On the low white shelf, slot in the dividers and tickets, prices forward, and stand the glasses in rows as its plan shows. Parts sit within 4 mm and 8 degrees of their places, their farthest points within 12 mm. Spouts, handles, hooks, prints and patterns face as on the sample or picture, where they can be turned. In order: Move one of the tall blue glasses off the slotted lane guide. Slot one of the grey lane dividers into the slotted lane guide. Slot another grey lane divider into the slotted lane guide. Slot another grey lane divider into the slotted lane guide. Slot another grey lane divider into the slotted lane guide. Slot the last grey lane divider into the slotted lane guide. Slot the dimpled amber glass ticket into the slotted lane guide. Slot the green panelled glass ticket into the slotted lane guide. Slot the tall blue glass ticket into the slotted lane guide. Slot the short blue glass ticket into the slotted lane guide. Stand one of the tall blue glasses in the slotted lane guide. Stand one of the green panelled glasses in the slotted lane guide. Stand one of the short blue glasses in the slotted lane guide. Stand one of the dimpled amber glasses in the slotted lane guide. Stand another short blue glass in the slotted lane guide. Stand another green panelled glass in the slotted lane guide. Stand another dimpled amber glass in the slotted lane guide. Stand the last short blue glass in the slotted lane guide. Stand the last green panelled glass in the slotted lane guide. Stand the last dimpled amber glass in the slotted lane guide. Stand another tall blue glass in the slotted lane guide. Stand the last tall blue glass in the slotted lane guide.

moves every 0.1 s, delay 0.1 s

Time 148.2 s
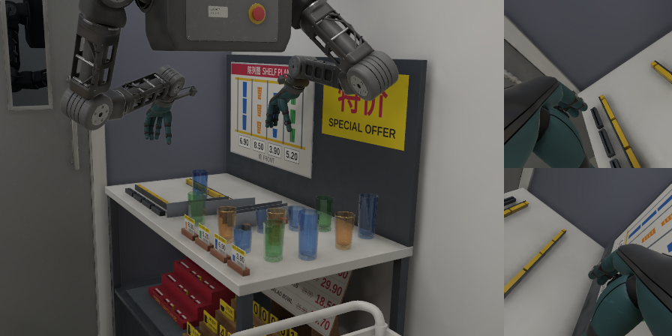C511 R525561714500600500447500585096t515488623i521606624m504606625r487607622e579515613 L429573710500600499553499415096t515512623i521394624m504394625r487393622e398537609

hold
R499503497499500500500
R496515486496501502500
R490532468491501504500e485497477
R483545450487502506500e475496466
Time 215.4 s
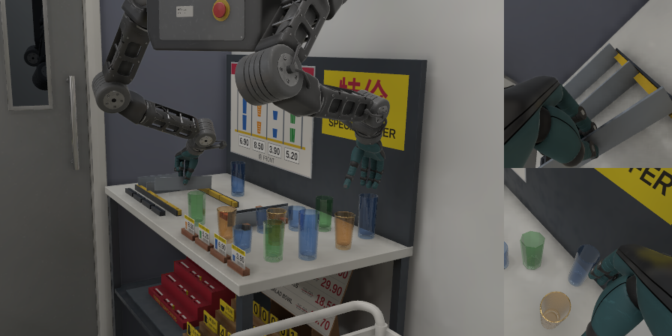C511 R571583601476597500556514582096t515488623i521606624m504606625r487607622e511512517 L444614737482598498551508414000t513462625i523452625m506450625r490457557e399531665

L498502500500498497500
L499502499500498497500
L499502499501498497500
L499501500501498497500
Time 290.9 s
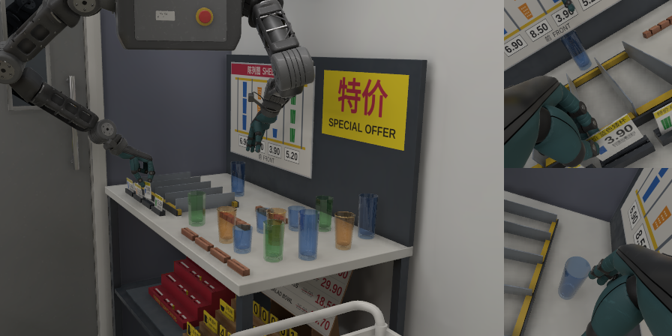C511 R505583726484597482476514596096t515488623i521606624m504606625r487607622e529512625 L413612713517599495414512450000t515460624i524448625m507448626r490457556e323512669

hold
L500502500499499500500
L500503500
L500504500499498500500
L500504500
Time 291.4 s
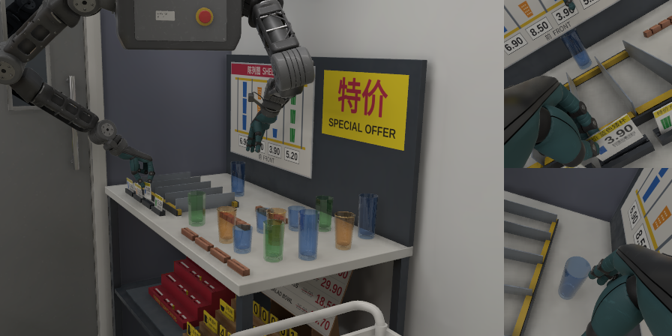C511 R505583726484597482476514596096t515488623i521606624m504606625r487607622e529512625 L413612713517598494415511449000t515460624i524448625m507448626r490457556e323512669

L500505499
L500506501
L500507501
L500506501501499501500
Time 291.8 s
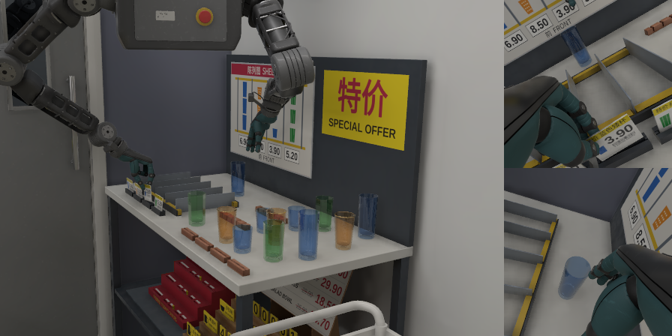C511 R505583726484597482476514596096t515488623i521606624m504606625r487607622e529512625 L413614713517598494415511448000t515460624i524448625m507448626r490457556e324513669

L501505499503499502500
L502505496505500503500t501489496i499503499m499506496
L503504495507500504500
L502503496507500504500
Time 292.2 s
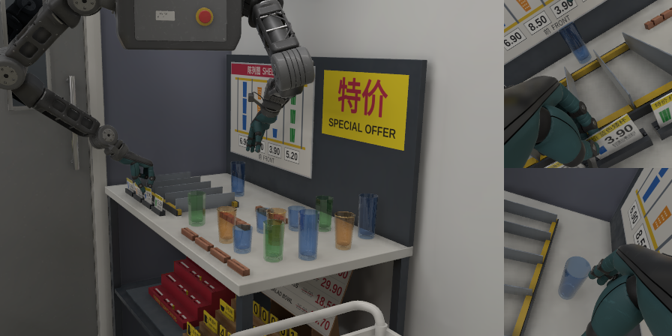C511 R505583726484597482476514596096t515488623i521606624m504606625r487607622e529512625 L413617713514599498415511448000t515460624i524448625m507448625r490457556e326516665

L501503497505500503500
hold
hold
hold
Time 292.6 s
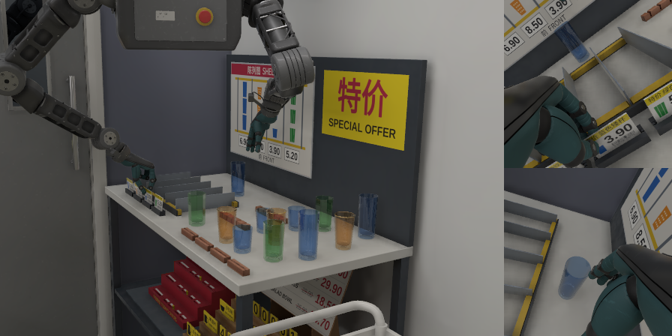C511 R505583726484597482476514596096t515488623i521606624m504606625r487607622e529512625 L414617712510599505415511449000t515460624i524447625m507448625r490457556e328520657

Lt501493498m499505498
Lt500498499i500501499m500502499
Lt500501500i500499500m500499500
Lt500503500i500497500m500497500
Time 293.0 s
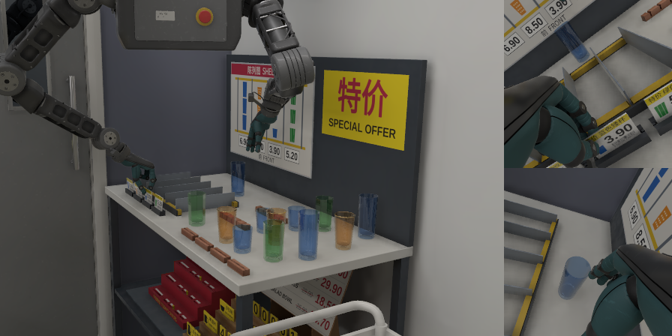C511 R505583726484597482476514596096t515488623i521606624m504606625r487607622e529512625 L414617712510599505415511449000t515461624i524447625m507447625r490457556e328520657

Lt500505500i500495500m500495500
Lt500507500i500493500m500491500r500502504
Lt500504500m500494500r500501505
Lr500500506
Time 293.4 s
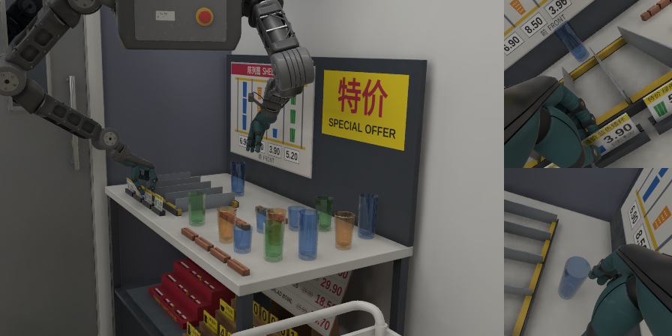C511 R505583726484597482476514596096t515488623i521606624m504606625r487607622e529512625 L413618712510599505415511449011t515467624i524441625m507440625r490459558e328520657

L500498500r500501506
L500493500
L500487500m499500500r500501503
L500485500i499500500
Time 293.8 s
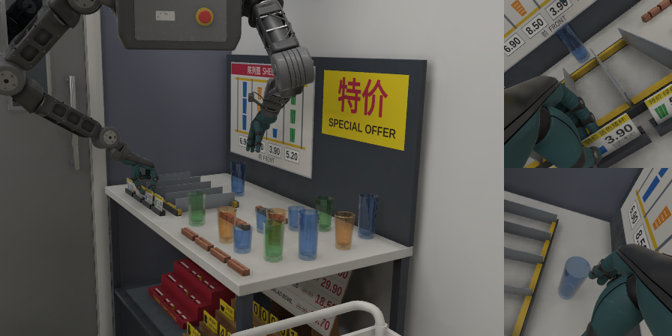C511 R505583726484597482476514596096t515488623i521606624m504606625r487607622e529512625 L414616712510599505415511449014t515467624i524439625m507439625r490460565e328519657

L500486500
L499491500
hold
hold
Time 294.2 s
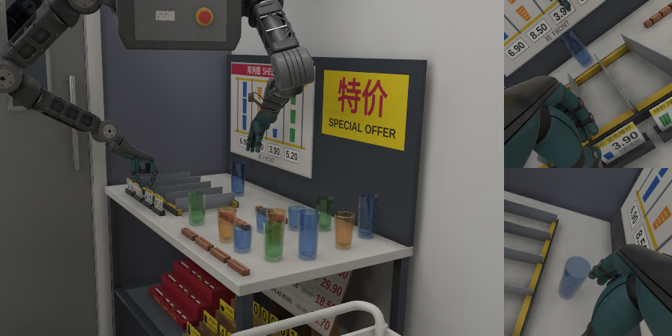C511 R505583726484597482476514596096t515488623i521606624m504606625r487607622e529512625 L413611712510599505415511449014t515467624i523439625m506439625r490460566e326517656

L501500500
hold
R500498500 L500498500
R500492500e500492500 L500492500e500491501
R500483500e500483500 L500483500e500482501
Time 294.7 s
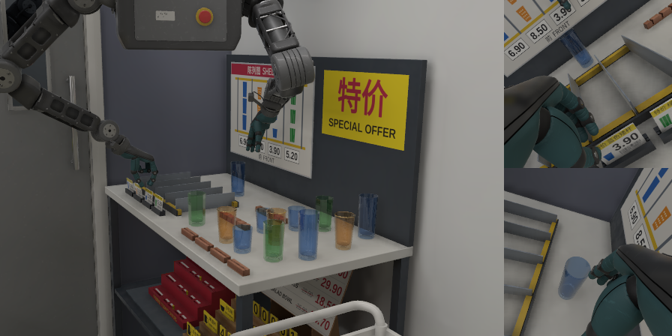C511 R505582726484597482476514596096t515488623i521606624m504606625r487607622e529512625 L414611712510599505415511449014t515467624i523439625m506439625r490460566e326517655

R500475500e500476500 L500475500e499476500
R500473500e501476499 L500473500e499476499
R500474500e501477499 L500474500e499476499
R500477500e500477500 L500477500e500477500
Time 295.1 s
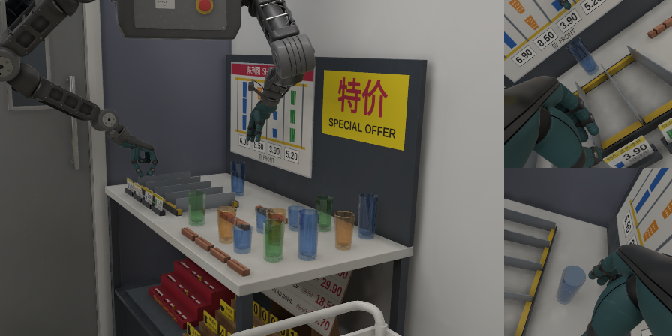C511 R505573726484597482476514596096t515488623i521606624m504606625r487607622e529504625 L414601712510599505415511449014t515467624i523439625m506439625r490460566e325509655

R500478500e500477500 L500478500e500477500
R500479500e500478500 L500479500e501478500
R500483500e499479501 L500484500e502480501
Re499487501 L500492500e502488501
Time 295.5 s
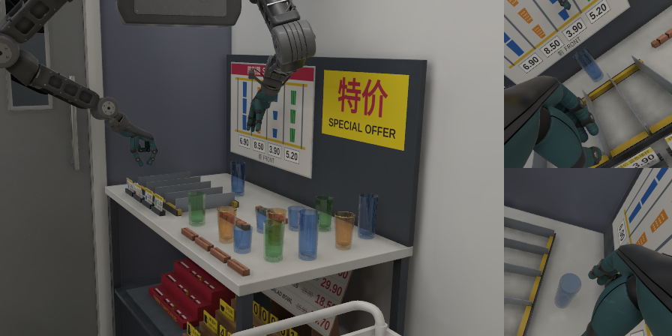C511 R505564726484597482476514596096t515488623i521606624m504606625r487607622e529495625 L414592712510599505415511449014t515467624i523439625m506439625r490460566e325500655

Le501496501
hold
hold
hold
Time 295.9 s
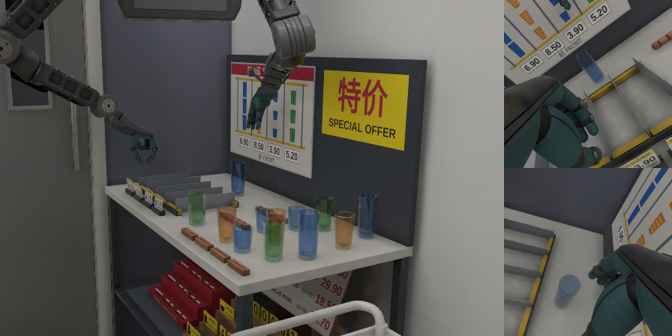C511 R505563726484597482476514596096t515488623i521606624m504606625r487607622e529492625 L414591712510599505415511449014t515467624i523439625m506439625r490460566e326497656

hold
B498500498
B495499491
B490497481
B484495469
B478494459
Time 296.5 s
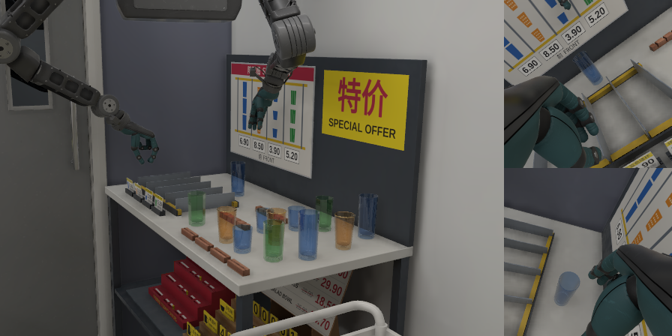C511 R507563723484597482478514597096t515488623i521606624m504606625r487607622e529492622 L415591711510599504413511451014t515467624i523439625m506439625r490460566e326497657

B472491449
B468488441
B463486433
B460483426
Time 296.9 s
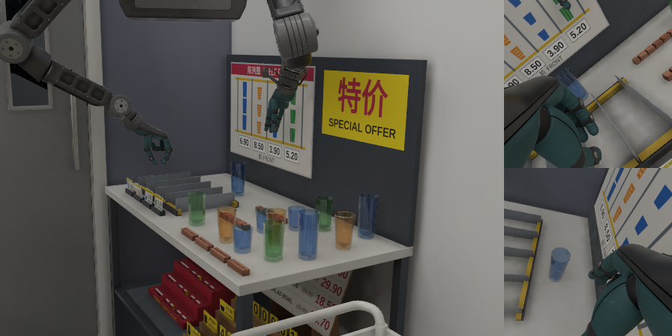C511 R521563706481597485491514599096t515488623i521606624m504606625r487607622e529492602 L428591706511599503408511463014t515467624i523439625m506439625r490460566e333497664

B458478421
B456474417
B455472414
B456468412
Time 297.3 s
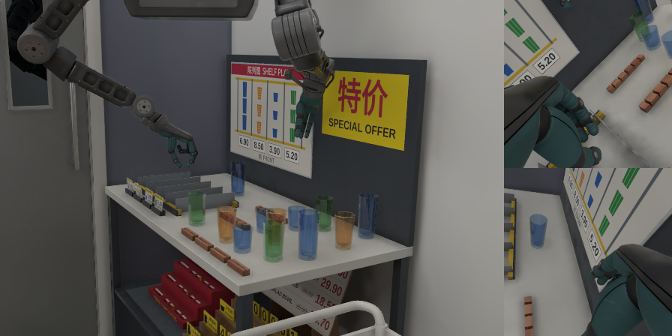C511 R541563675479597489512514598096t515488623i521606624m504606625r487607622e526492572 L451591695511599501402511484014t515467624i523439625m506439625r490460566e348497674

B459465412
B462463413
B465463416
B469463420
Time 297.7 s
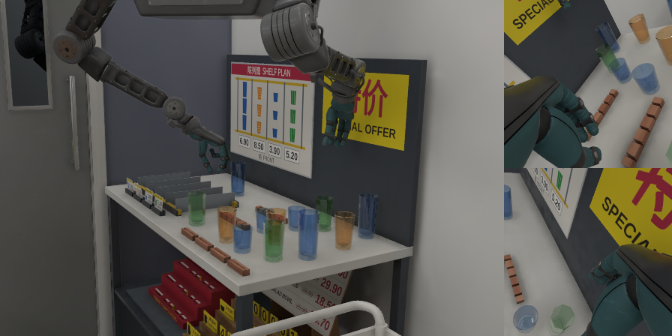C511 R560563636476597495536514592096t515488623i521606624m504606625r487607622e521492540 L477591677511599498401511508014t515467624i523439625m506439625r490460566e373497682

B474465426
B478467432
B483470440
B487473449
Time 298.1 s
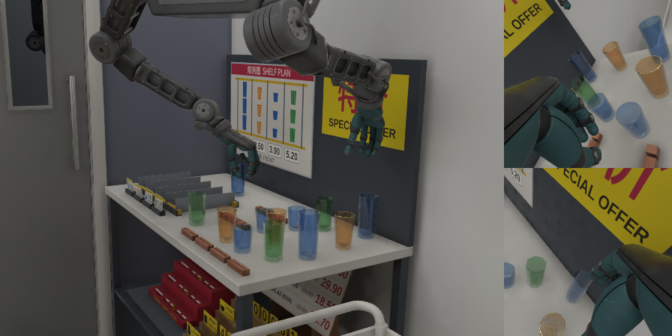C511 R571563602476597500554514583096t515488623i521606624m504606625r487607622e513492517 L499591660510599496405511528014t515467624i523439625m506439625r490460566e398497687

B490479458
B492484468
B496489479
B498494490
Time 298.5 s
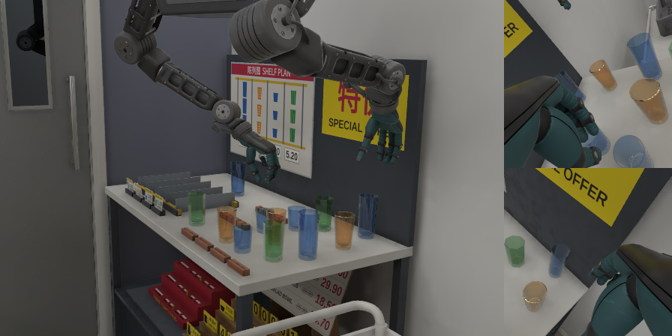C511 R576563583476597503564514575096t515488623i521606624m504606625r487607622e508492505 L511591649510599494409511540014t515467624i523439625m506439625r490460566e415497688

hold
hold
hold
hold
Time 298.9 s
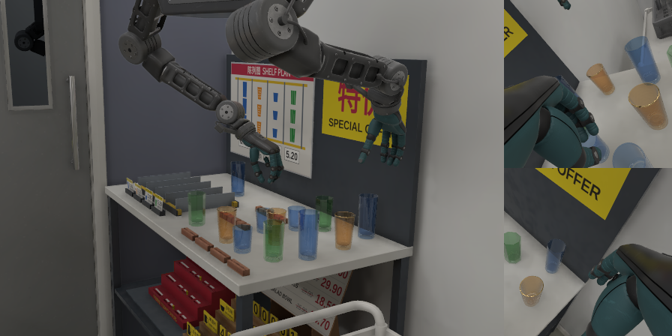C511 R577563580476597503566514574096t515488623i521606624m504606625r487607622e507492503 L513591647510599494410511542014t515467624i523439625m506439625r490460566e417497688

hold
hold
L498495509500497500500t500505500i500495500m500495500
L495490520500493501500t500517500i500484500m500484500
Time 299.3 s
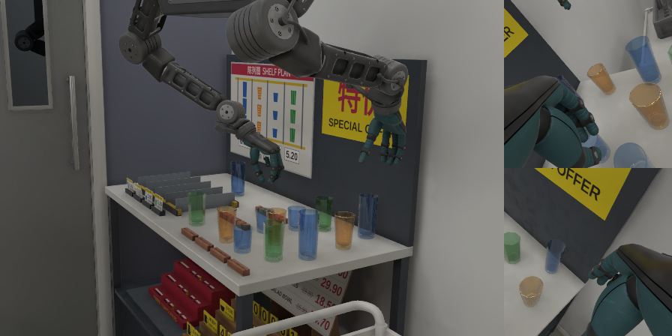C511 R577563580476597503566514574096t515488623i521606624m504606625r487607622e507492503 L513591648510599494410511542014t515467624i523439625m506439625r490460566e417497688

L491490537500487501500t500527500i500475500m500474500
L489492549500483502500t500522500i500479500
L487496556500480502500
L488497558500480502500t500504500
